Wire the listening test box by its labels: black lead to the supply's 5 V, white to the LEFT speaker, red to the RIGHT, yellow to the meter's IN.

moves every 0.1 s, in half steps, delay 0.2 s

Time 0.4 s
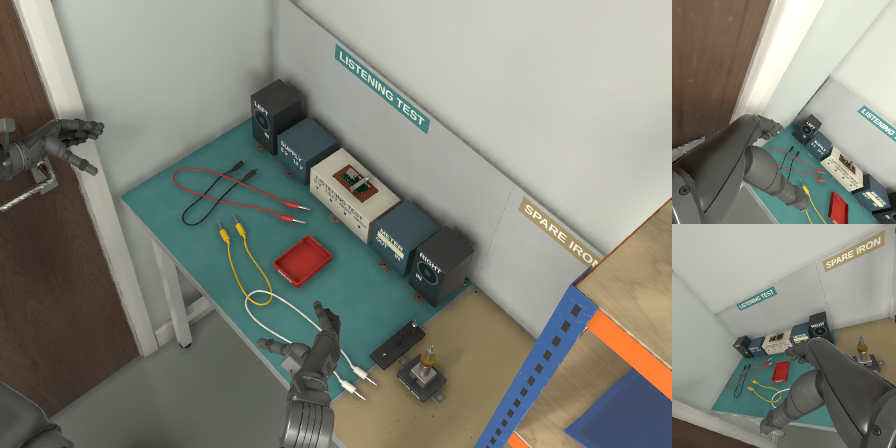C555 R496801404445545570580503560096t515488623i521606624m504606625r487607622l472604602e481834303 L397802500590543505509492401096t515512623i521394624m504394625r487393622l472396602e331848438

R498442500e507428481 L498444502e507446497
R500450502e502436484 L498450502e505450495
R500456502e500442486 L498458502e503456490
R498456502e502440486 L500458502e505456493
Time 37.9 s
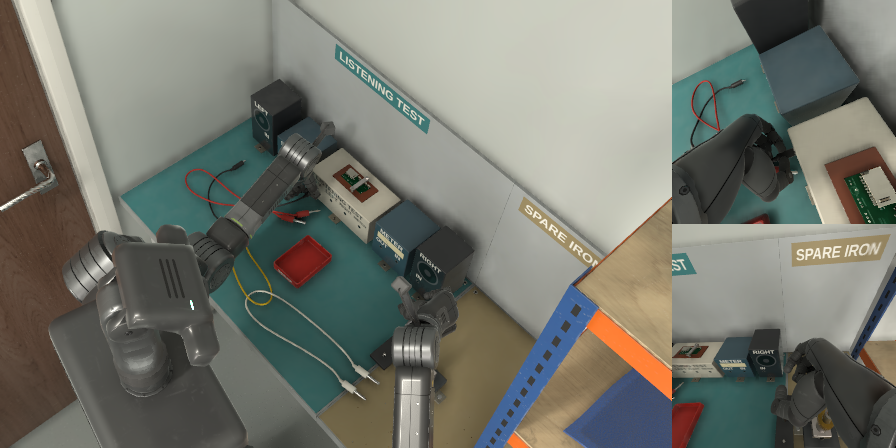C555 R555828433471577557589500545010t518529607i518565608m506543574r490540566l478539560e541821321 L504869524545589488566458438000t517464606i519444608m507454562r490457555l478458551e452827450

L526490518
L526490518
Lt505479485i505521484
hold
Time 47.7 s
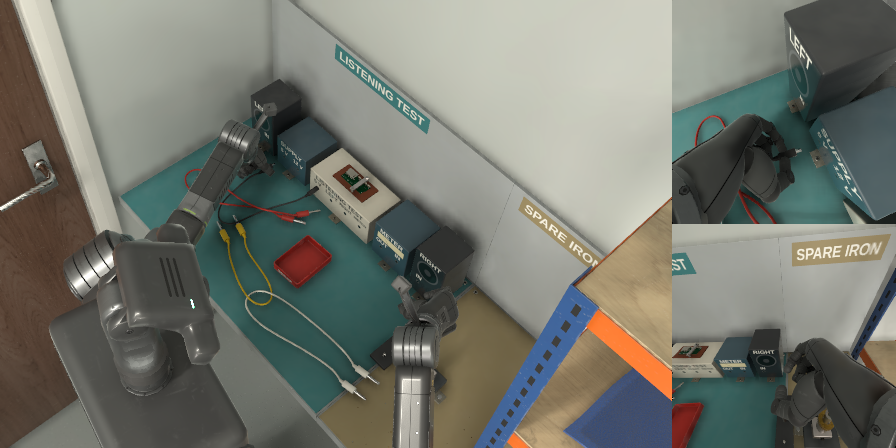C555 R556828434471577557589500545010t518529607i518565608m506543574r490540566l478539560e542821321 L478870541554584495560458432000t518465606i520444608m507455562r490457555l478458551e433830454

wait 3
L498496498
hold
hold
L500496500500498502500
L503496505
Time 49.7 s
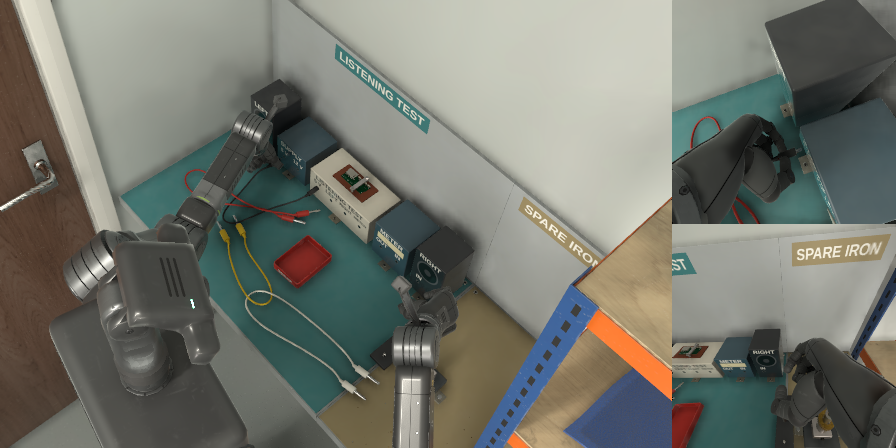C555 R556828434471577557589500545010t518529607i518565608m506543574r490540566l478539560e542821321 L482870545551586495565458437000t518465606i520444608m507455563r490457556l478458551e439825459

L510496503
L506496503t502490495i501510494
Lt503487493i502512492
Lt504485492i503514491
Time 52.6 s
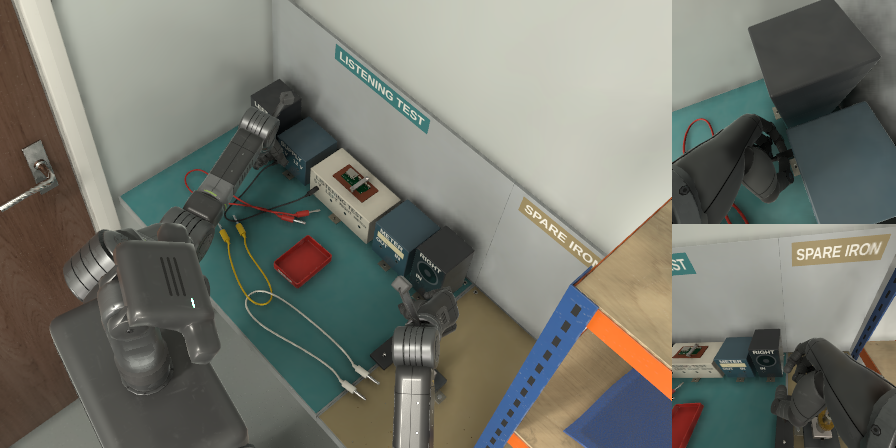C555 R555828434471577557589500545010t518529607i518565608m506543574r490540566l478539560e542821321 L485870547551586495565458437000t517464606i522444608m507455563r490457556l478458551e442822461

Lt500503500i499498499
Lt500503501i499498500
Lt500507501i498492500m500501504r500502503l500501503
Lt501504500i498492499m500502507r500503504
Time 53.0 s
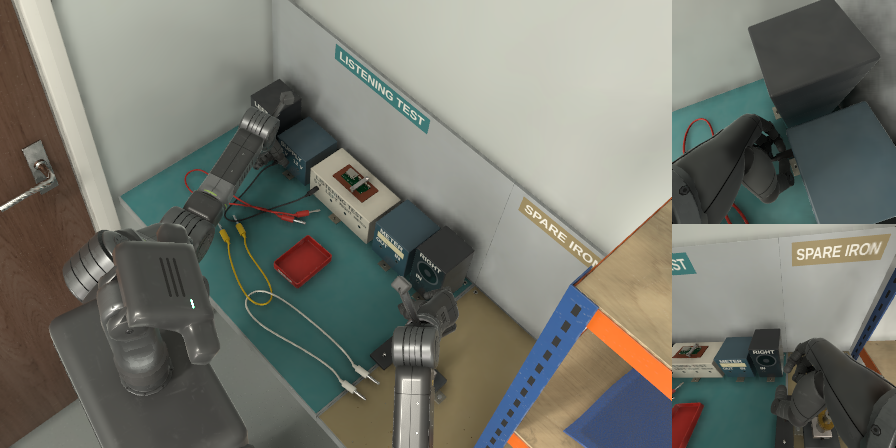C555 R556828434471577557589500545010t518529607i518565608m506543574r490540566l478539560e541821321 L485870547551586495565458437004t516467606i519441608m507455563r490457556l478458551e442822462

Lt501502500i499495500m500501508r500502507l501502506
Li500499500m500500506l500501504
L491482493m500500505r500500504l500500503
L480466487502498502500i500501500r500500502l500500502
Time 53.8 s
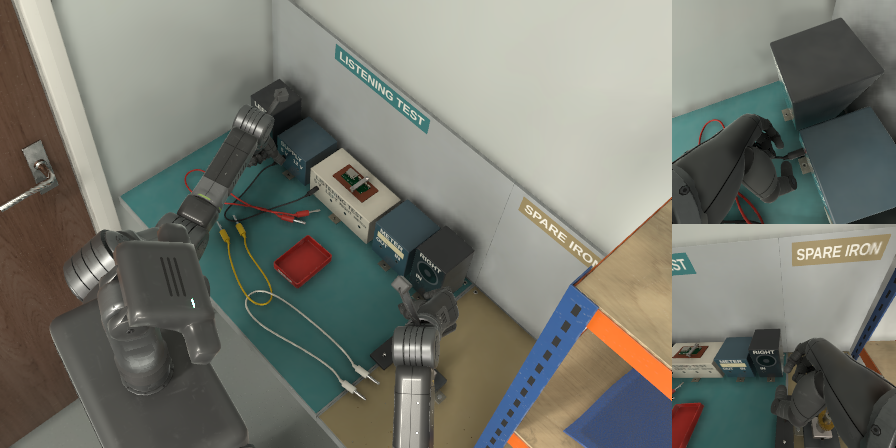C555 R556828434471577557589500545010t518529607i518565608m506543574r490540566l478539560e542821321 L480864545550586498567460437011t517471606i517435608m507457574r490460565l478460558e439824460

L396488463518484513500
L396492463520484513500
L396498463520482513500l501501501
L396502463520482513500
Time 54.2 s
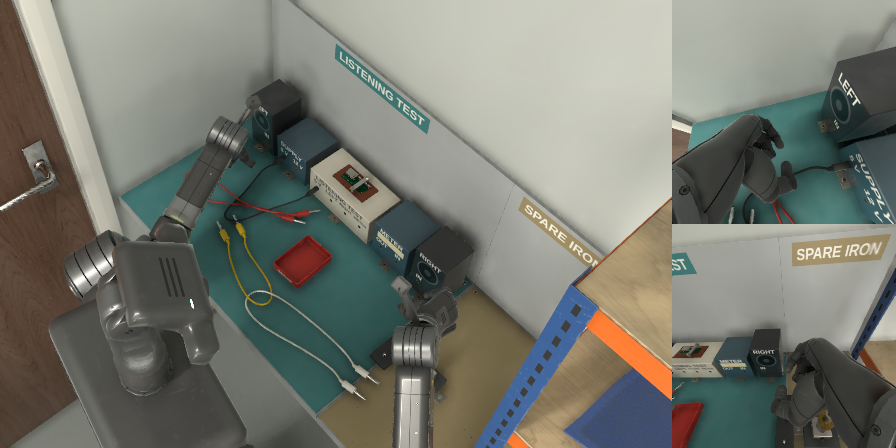C555 R555828434471577557589500545010t518529607i518565608m506543574r490540566l478539560e541821321 L461860539543589513575472441010t517471606i517435608m507457574r490460566l478460559e426832451

L396512463518482513500e432522438
L398520465518482515500e435518434
L411526469518484513500e446512438
L425528471517486510500e460510442
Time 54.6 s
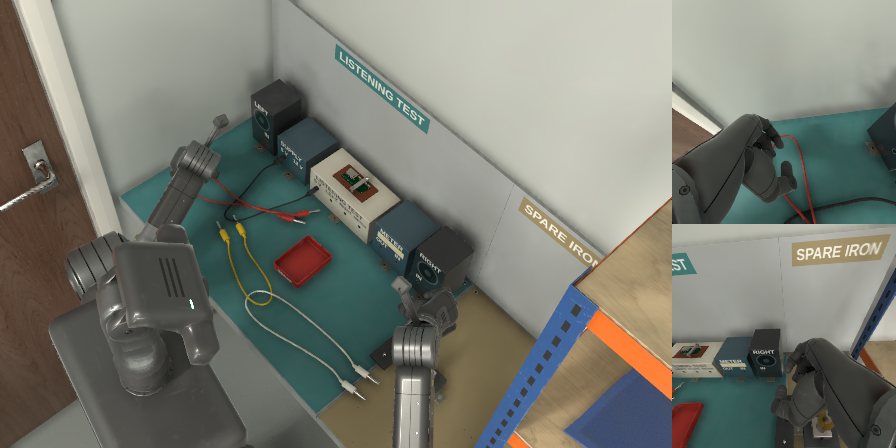C555 R555828434471577557589500545010t518529607i518565608m506543574r490540566l478539560e542821321 L440861533533590530584487447010t517471606i517435608m507457574r490460566l479461560e413838439

L443526478513488508500
L456522484509492507500
L475514490505496505500
hold
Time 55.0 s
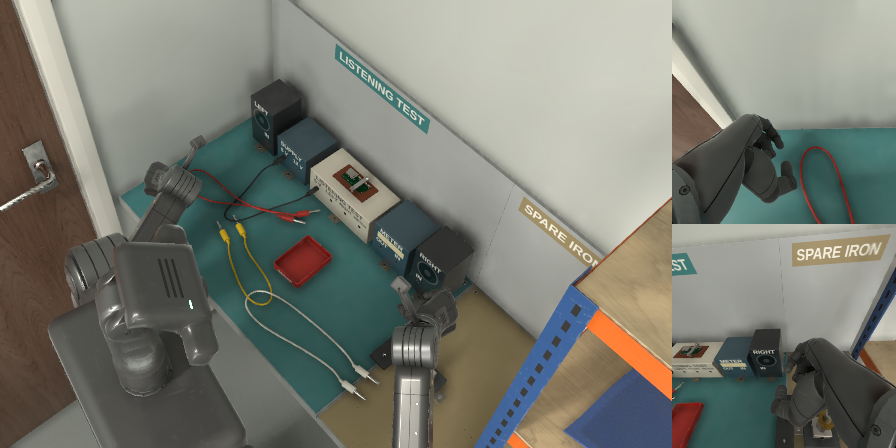C555 R555828434471577557589500545010t518529607i518565608m506543574r490540566l478539560e542821321 L425867528523588542589498455010t517471606i517435608m507457574r490460566l479461560e403841426

hold
hold
hold
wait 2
L504496499
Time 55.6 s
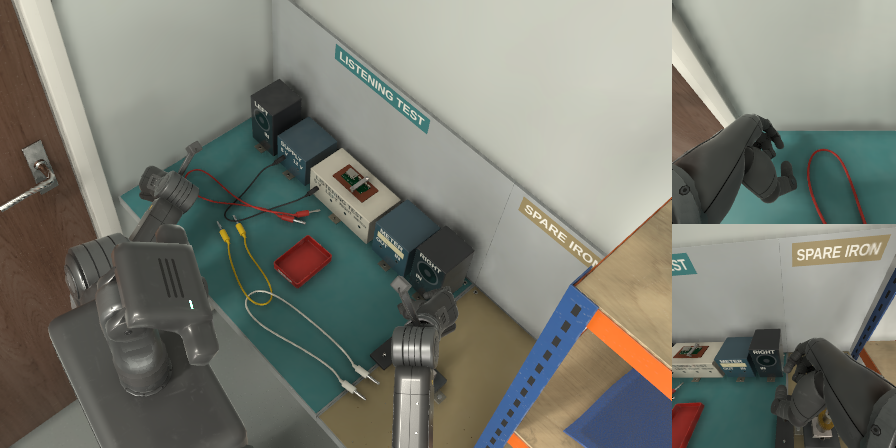C555 R555828434471577557589500545010t518529607i518565608m506543574r490540566l478539560e542821321 L423868528522588543590500456010t517471606i517435608m507457574r490460566l479461560e403841425

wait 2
L500498500
hold
L500498500500498500500
L505502507500494500500
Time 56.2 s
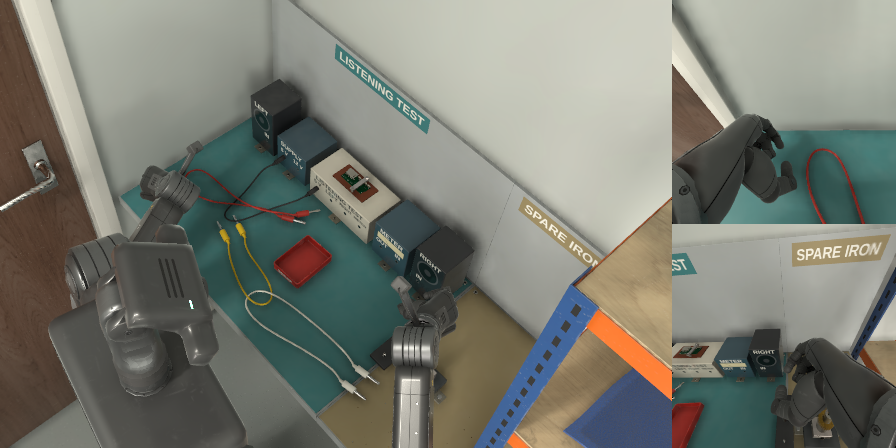C555 R555828434471577557589500545010t518529607i518565608m506543574r490540566l478539560e542821321 L424868528522588543590500456010t517471606i517435608m507457574r490460566l479461560e403841425

L510510516498488502500
L516518529493482503500
L519522537492478503500
L521524537492478503500
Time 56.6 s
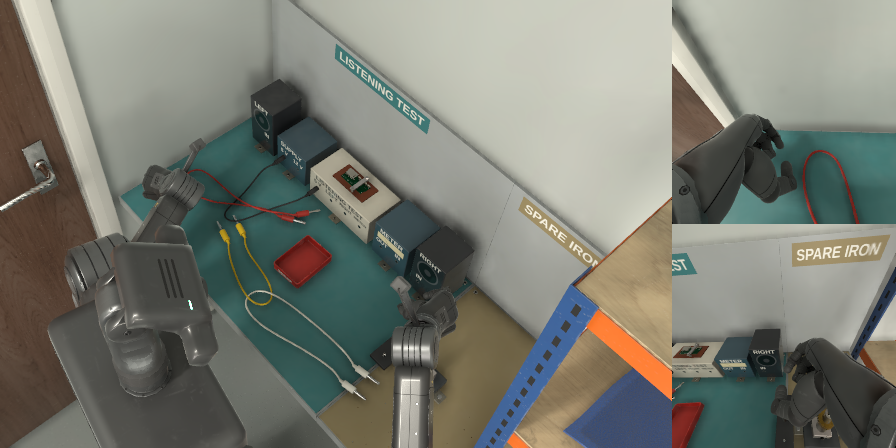C555 R555828433471577557589500545010t518529607i518565608m506543574r490540566l478539560e542821321 L425870530519588543592500460010t517471606i517435608m507457574r490460566l479461560e406841427

L518524533493480503500
L513524524495486503500
L508522517498492502500
L503518508
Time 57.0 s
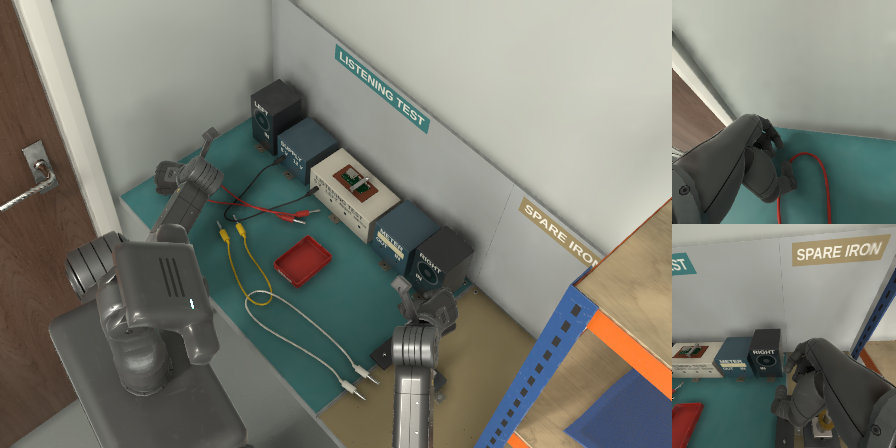C555 R555828434471577557589500545010t518529607i518565608m506543574r490540566l478539560e542821321 L428875537511591540596500474010t517471606i517435608m507457574r490460566l479461560e416840437

L501510504
L500504500500500500500
hold
L500500498
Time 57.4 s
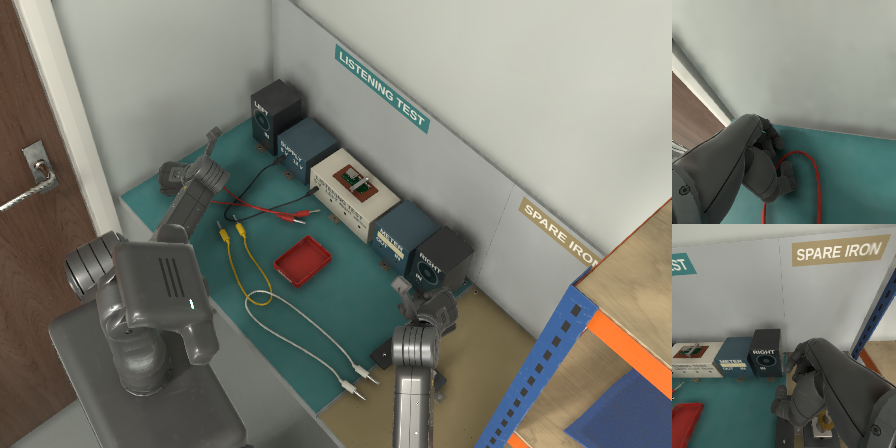C555 R555828434471577557589500545010t518529607i518565608m506543574r490540566l478539560e542821321 L429879539510591540597500476010t517471606i517435608m507457574r490460566l479461560e419838440

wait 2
Lt500496500i500504500
Lt500495500i501505500
hold
Li501505500
Li501505500
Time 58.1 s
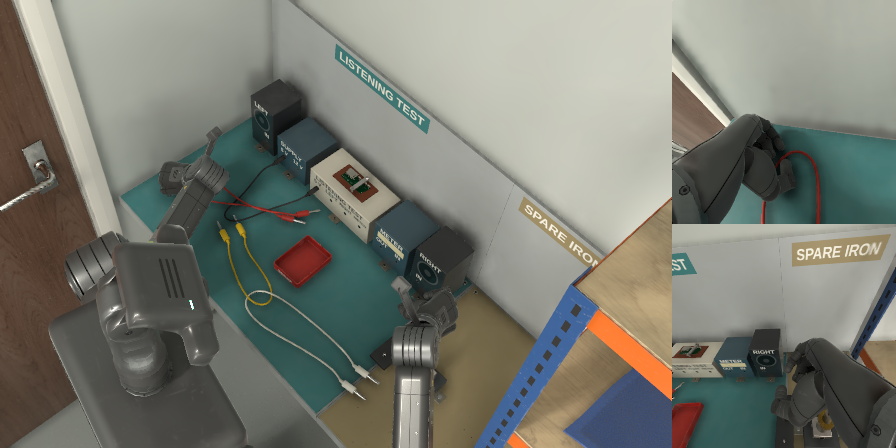C555 R555828434471577557589500545010t518529607i518565608m506543574r490540566l478539560e542821321 L429879539510591540597500476005t518467606i518439608m507457574r490460566l479461560e420838440

Lt500498500i500505500
L498502498t500497500i500505500
Li500505500
L500500498t500497500i501505500
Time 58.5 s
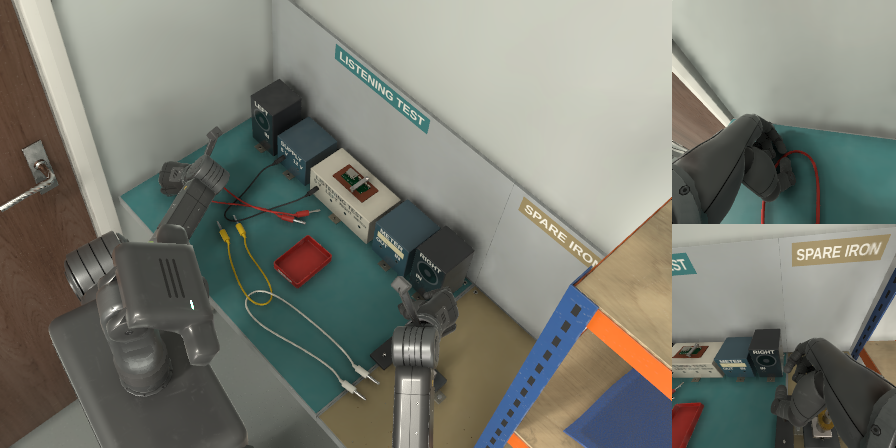C555 R555828434471577557589500545010t518529607i518565608m506543574r490540566l478539560e542821321 L429879539510591540597500476000t518466606i519444608m507457574r490460566l479461560e420838440

Lt499497500
Lt499497500i500503499
Lt499497500i500504498
Lt500496500
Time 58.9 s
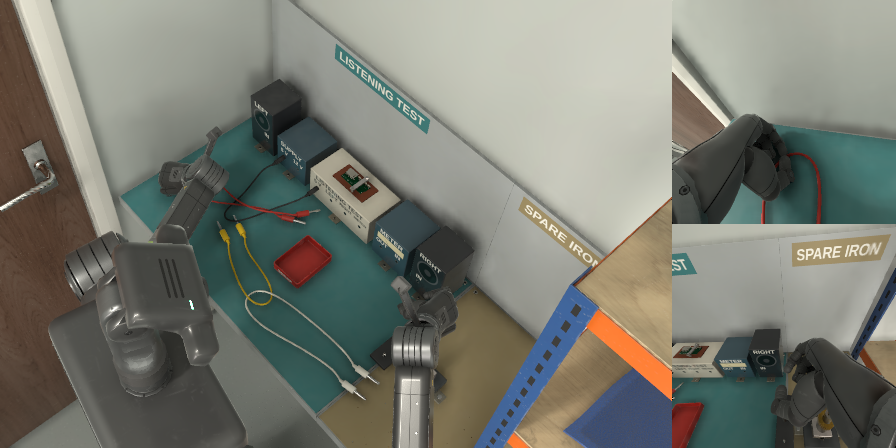C555 R555828434471577557589500545010t518529607i518565608m506543574r490540566l478539560e542821321 L429879539510591540597500476000t518463606i519449608m507457574r490460566l479461560e420838440

Lt500496500i501504499
Lt501494497i502507496r500500499l500500499
L498502498t502485491i503514490m500500497r500500497l500500498
Lt503478484i504520482l501500497
Lt502477484i502520483m500500497r500500497
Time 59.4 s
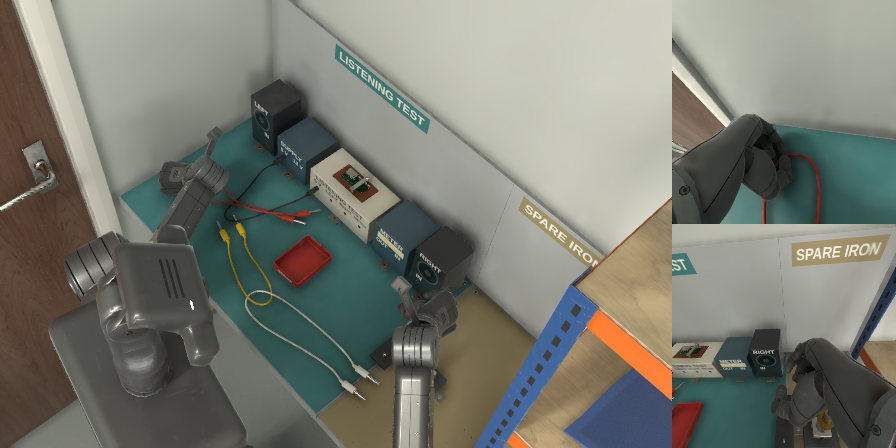C555 R555828434471577557589500545010t518529607i518565608m506543574r490540566l478539560e542821321 L429879539510591540597500476000t518462607i521449609m507457574r490460566l479461560e420838440

Li504521482m500500497r500500497l501499497
Lm500500497r500500497
Lm500500497r500500497l500500498
Lm500500497r500500497l500500498
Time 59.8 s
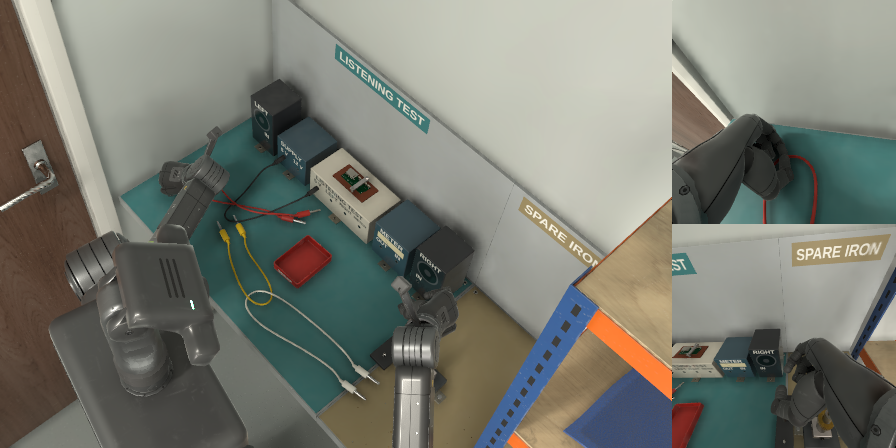C555 R556828434471577557589500545010t518529607i518565608m506543574r490540566l478539560e542821321 L429879539510591540597500476000t518462607i519449608m507457570r490460562l479461556e420838440

Lm500500497l500500498
L500496498m500500497r500499497l500499498
L501484496500504500500m500500497l500499498
L503468492500510500500m500499498
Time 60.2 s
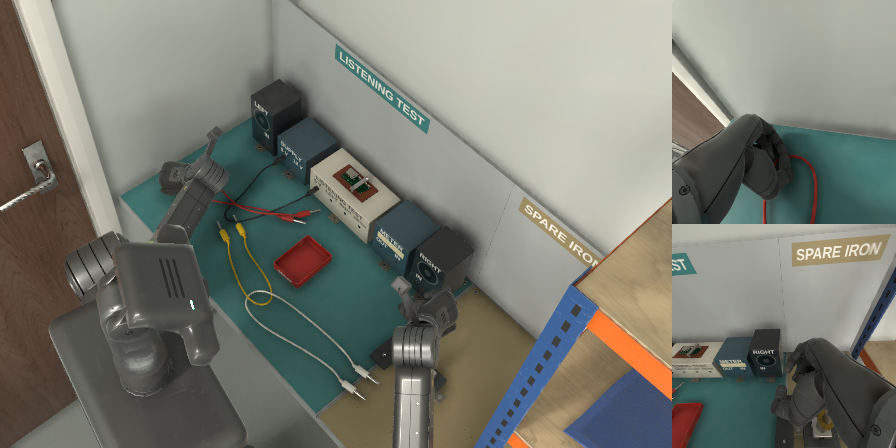C555 R555828434471577557589500545010t518529607i518565608m506543574r490540566l478539560e542821321 L429879539510591540597500476000t518462607i519449608m507457565r490460558l479460553e420838440

L506444489500518500500t503480486i505519484m500499498r499499499l500499499
L510426487500522500500t502484490i504515488m500499498r499499498l500499499
L507438491500518500500t501488493i502511491
L505468495m500499499r500499499l500499499
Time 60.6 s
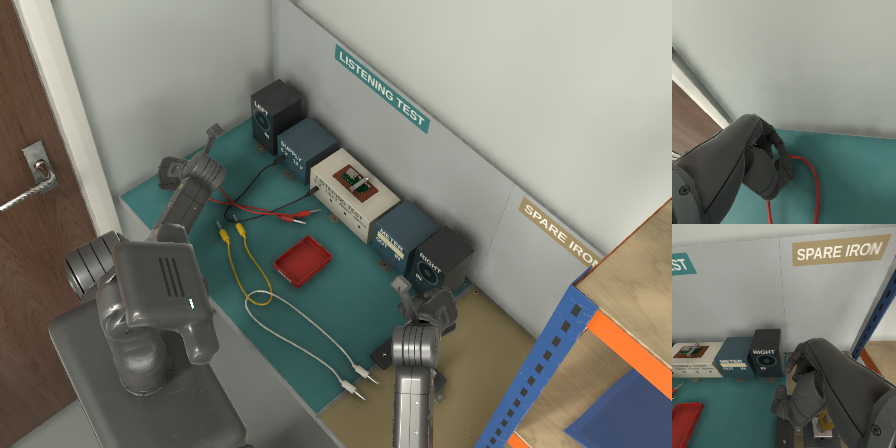C555 R555828434471577557589500545010t518529607i518565608m506543574r490540566l478539560e542821321 L430870538514591538594500466000t518462607i519449609m507456563r490458556l478459551e416839438

L500492498r500498500
Li502512492
Lm500500501
hold
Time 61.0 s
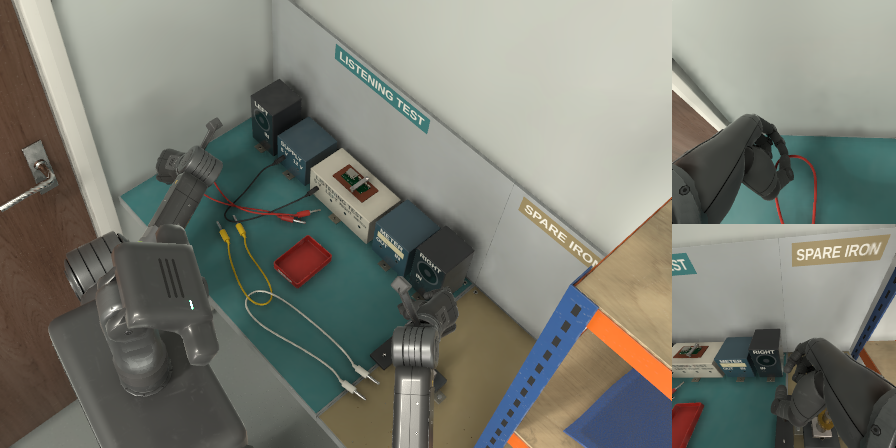C555 R555828434471577557589500545010t518529607i518565608m506543574r490540566l478539560e542821321 L430866537515591538593500463000t518462607i520449609m507455562r490457555l478458550e415839438

hold
L503476496502506498500
L505452497503512496500
L504426499505516495500e475492508
L504410499505520495500e472490514
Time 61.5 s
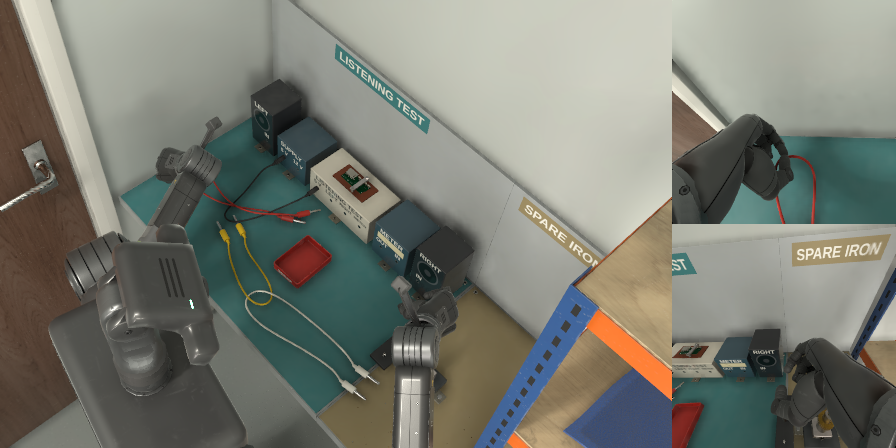C555 R555828434471577557589500545010t518529607i518565608m506543574r490540566l478539560e542821321 L431862537517591538591499459000t518462607i519449609m507455562r490457556l478458550e414839438

L507396497507524495500e471486520
L508388497507526495500e475484523
L508384497507528493500e477480531
L508384497507528493500e483476536
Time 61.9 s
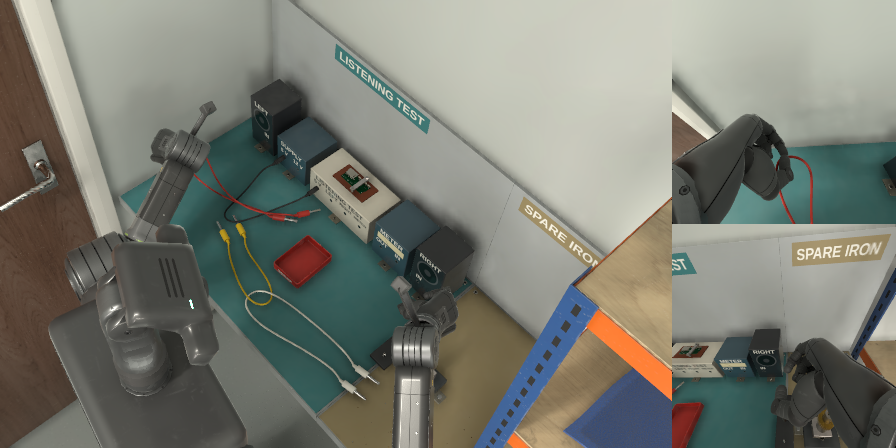C555 R555828434471577557589500545010t518529607i518565608m506543574r490540566l478539560e542821321 L432844537526589538584498446000t518462607i519449609m507455562r490457556l478458550e409836442

L508384497507528493500e484474540
L510384497509530493500e488470543
L515384494509536491500e486470542
L518388490511542492500
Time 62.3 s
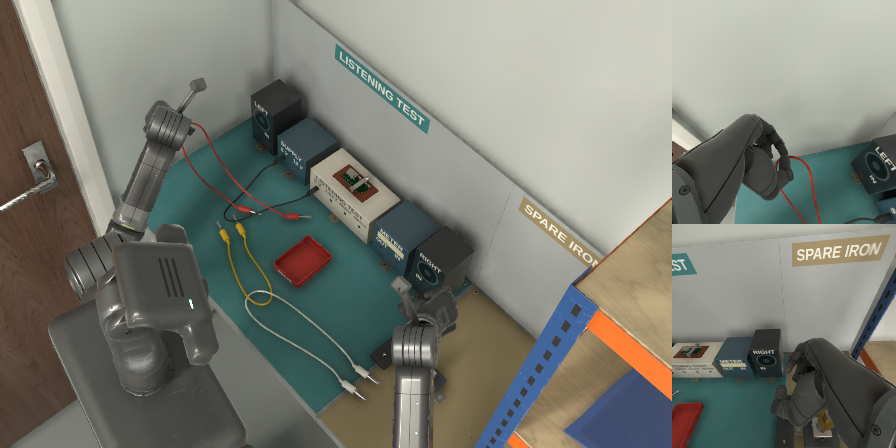C555 R555828434471577557589500545010t518529607i518565608m506543574r490540566l478539560e542821321 L434824537536586537574497433000t518462607i519449609m507455562r490457556l478458550e406833447

L520392487513546492500
L521402483515550492500t502487492i503512490l500500501
L523410481516552490500t501488493i502511491
L525418481518552490500
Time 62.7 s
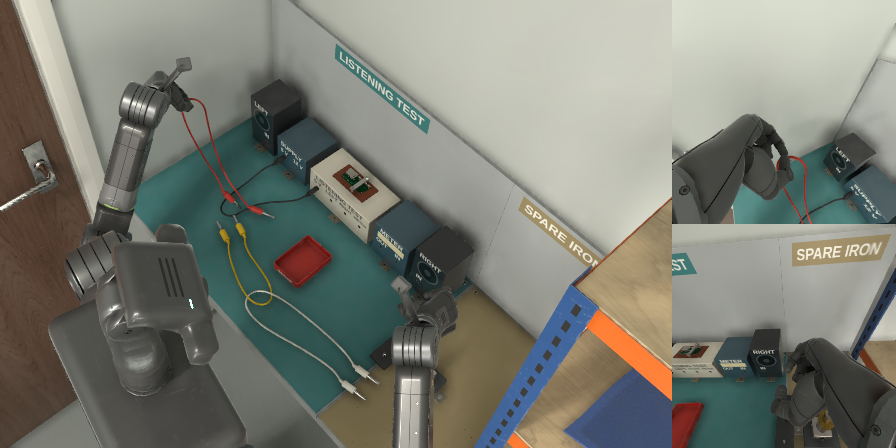C555 R555828434471577557589500545010t518529607i518565608m506543574r490540566l478539560e542821321 L438803535550581531552500415000t518462607i519449609m507455562r490457556l478458550e404827455

L525426481518552490500
L525432479518552490500
L527436480516552490500
L527438480515550492500t501486492i502513490
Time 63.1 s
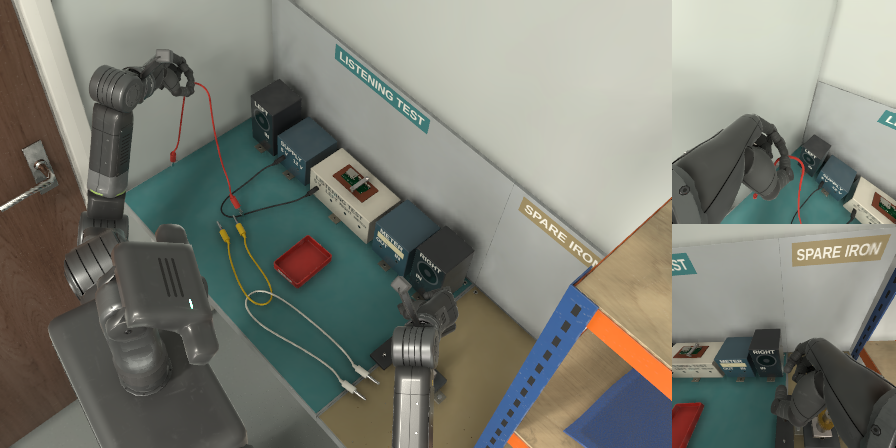C555 R555828434471577557589500545010t518529607i518565608m506543574r490540566l478539560e542821321 L443787531564575519519509402000t518462607i520449609m507455563r490456556l478458551e404822460

L527440480515550492500t501487492l501500500
L525444481515546492500t501488493i502511492
L523450483515542492500
L518458486513534494500
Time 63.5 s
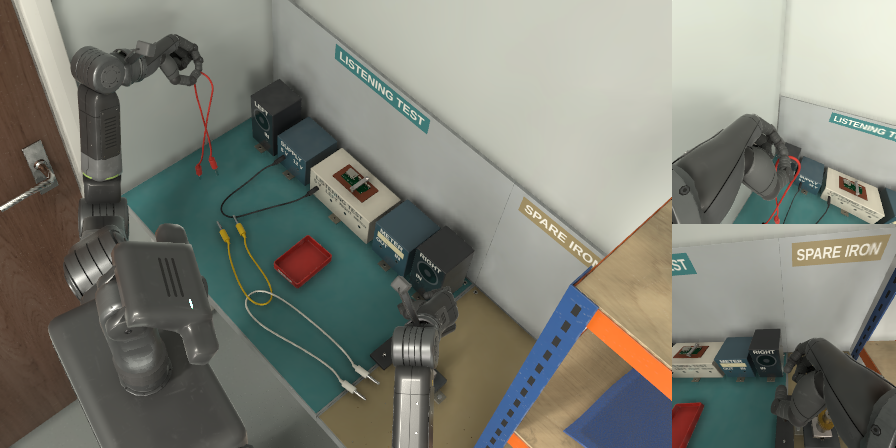C555 R555828434471577557589500545010t518529607i518565608m506543574r490540566l478539560e542821321 L449776527571570503486519403000t518462607i519449609m507455563r490456556l478458551e404817466

L514468488509526495500
L512476490505518497500
L507486493502510498500
hold
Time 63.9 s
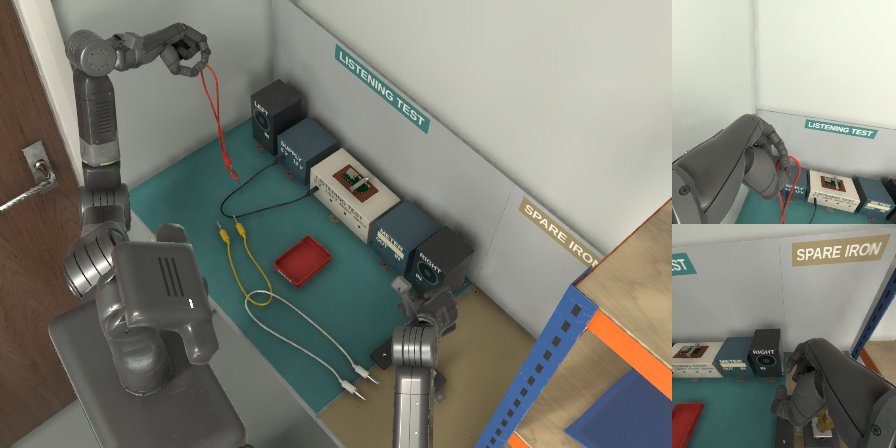C555 R555828434471577557589500545010t518529607i518565608m506543574r490540566l478539560e542821321 L452768524574567492466527410000t518462607i519449609m507455563r490456556l478458551e405811470

hold
hold
hold
hold
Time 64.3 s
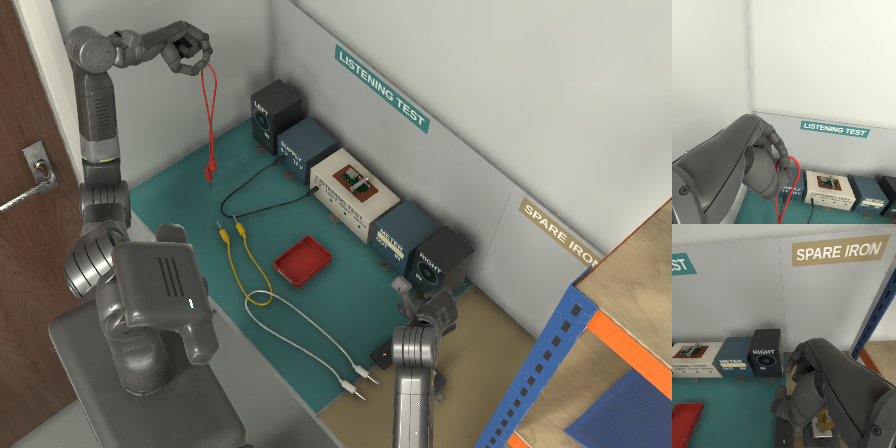C555 R555828434471577557589500545010t518529607i518565608m506543574r490540566l478539560e542821321 L453767524574567491464527411000t518462607i519449609m507455563r490456556l478458551e405811471

hold
hold
hold
hold
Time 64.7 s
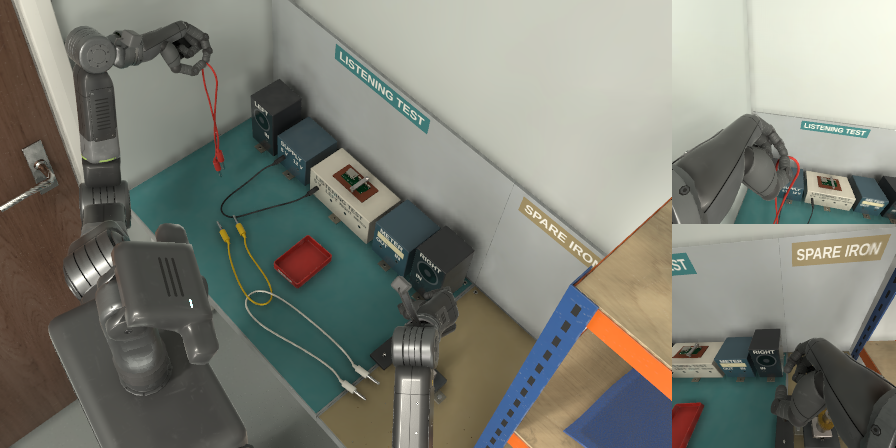C555 R555828434471577557589500545010t518529607i518565608m506543574r490540566l478539560e542821321 L453767524574567491464527411000t518462607i519449609m507455563r490456556l478458551e405811471

hold
hold
hold
hold
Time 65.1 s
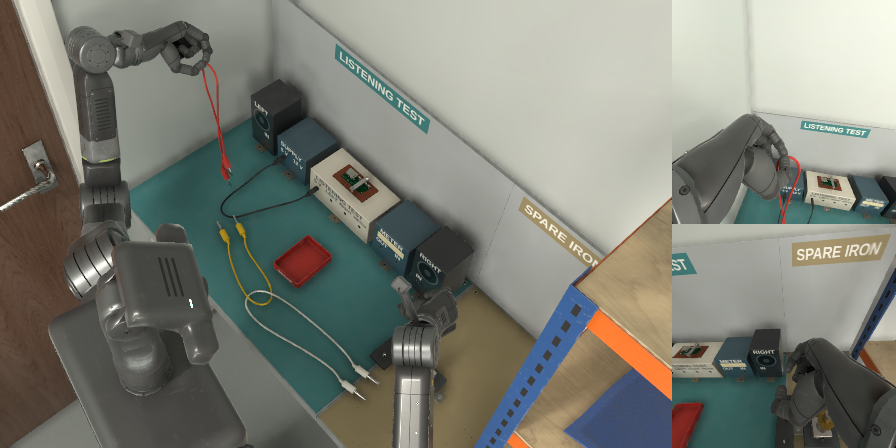C555 R555828434471577557589500545010t518529607i518565608m506543574r490540566l478539560e542821321 L453767524574567491464527411000t518462607i519449609m507455563r490456556l478458551e405811471

hold
hold
hold
hold
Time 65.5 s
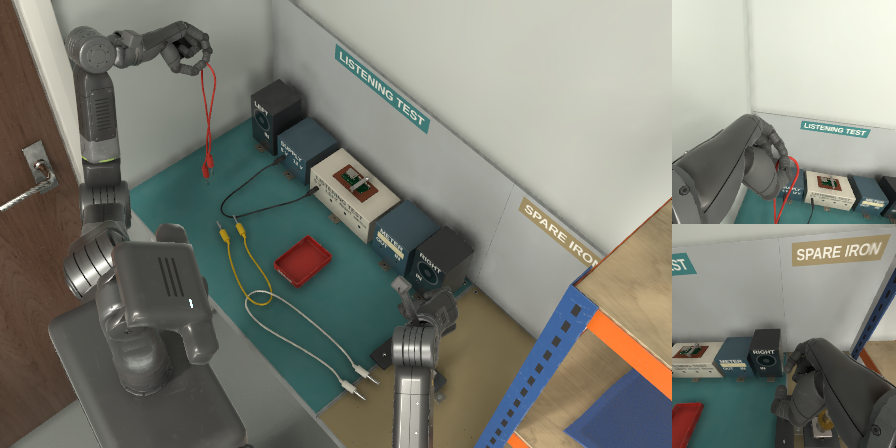C555 R555828434471577557589500545010t518529607i518565608m506543574r490540566l478539560e542821321 L453767524574567491464527411000t518462607i519449609m507455563r490456556l478458551e405811471

hold
hold
hold
hold
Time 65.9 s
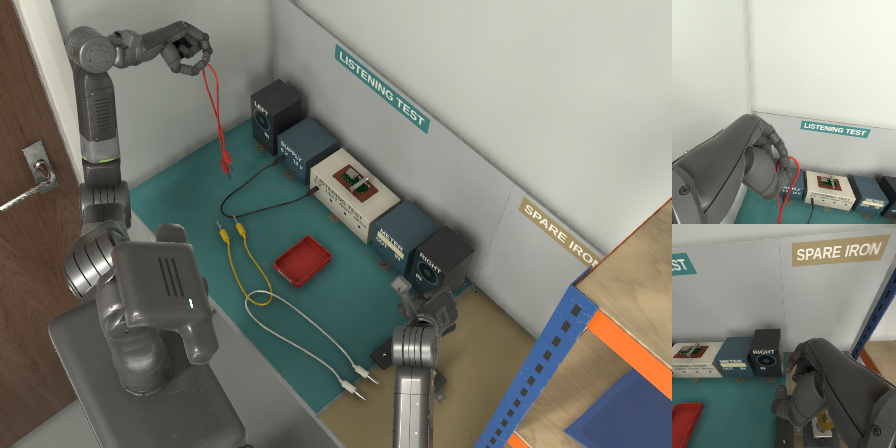C555 R555828434471577557589500545010t518529607i518565608m506543574r490540566l478539560e542821321 L453767524574567491464527411000t518462607i519449609m507455563r490456556l478458551e405811471

hold
hold
hold
hold
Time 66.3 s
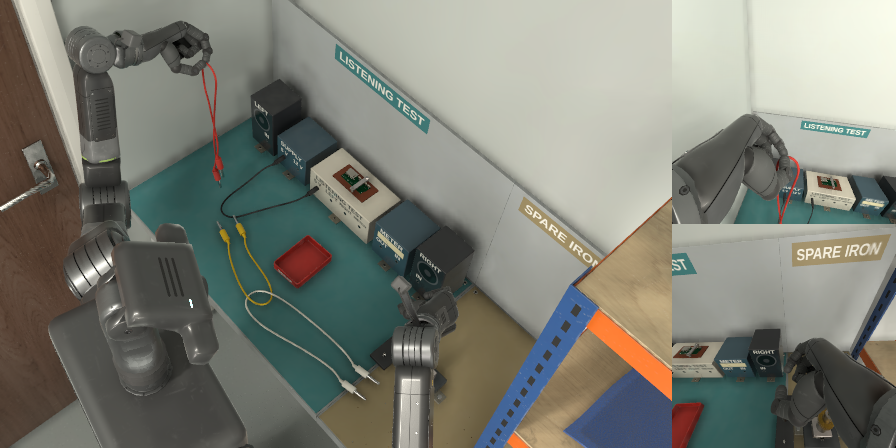C555 R555828434471577557589500545010t518529607i518565608m506543574r490540566l478539560e542821321 L453767524574567491464527411000t518462607i519449609m507455563r490456556l478458551e405811471

hold
hold
hold
hold
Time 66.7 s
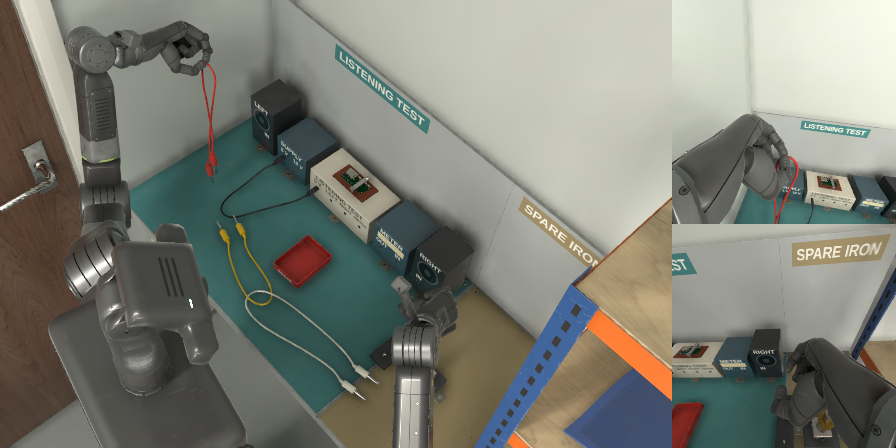C555 R555828434471577557589500545010t518529607i518565608m506543574r490540566l478539560e542821321 L453767524574567491464527411000t518462607i519449609m507455563r490456556l478458551e405811471

hold
hold
hold
hold
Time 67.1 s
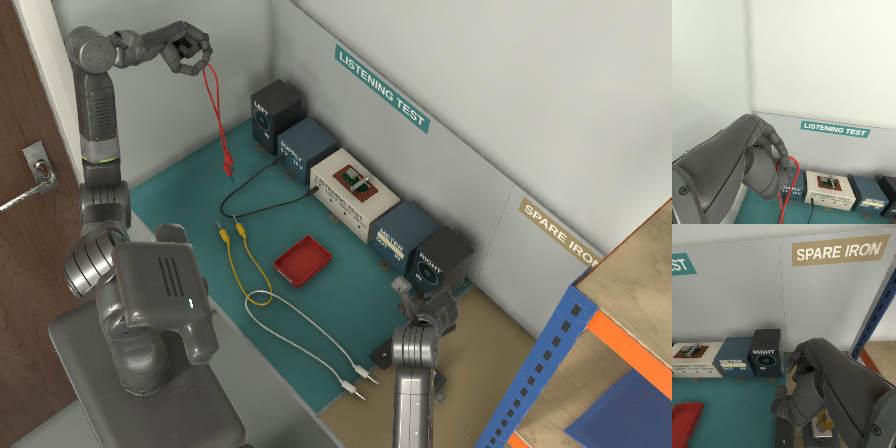C555 R555828434471577557589500545010t518529607i518565608m506543574r490540566l478539560e542821321 L453767524574567491464527411000t518462607i519449609m507455563r490456556l478458551e405811471

hold
hold
hold
hold
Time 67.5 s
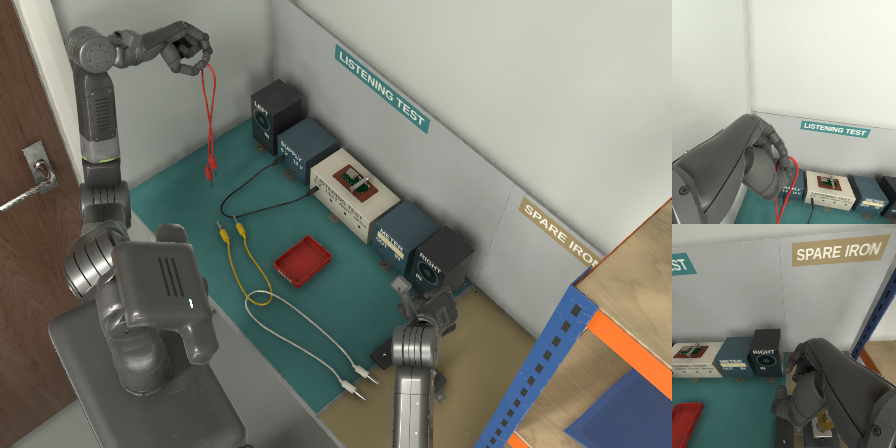C555 R555828434471577557589500545010t518529607i518565608m506543574r490540566l478539560e542821321 L453767524574567491464527411000t518462607i519449609m507455563r490456556l478458551e405811471

hold
hold
hold
hold
